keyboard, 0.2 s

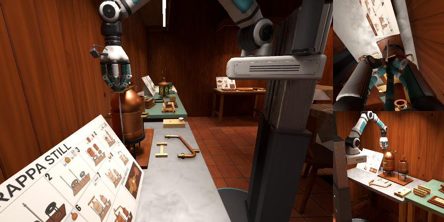R -193 62 601, 1 100 0, -26 0 97, 8, tips 0 -18 147, 12 0 144, 6 7 143, 0 9 143, -14 -1 145. Base. Camera 425, 0 26 96, 100 2 0

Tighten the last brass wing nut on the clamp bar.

> r1 x8 thumb 0 -11 10 index 11 -1 10 middle 8 6 9 ring -2 9 8 little -13 2 13
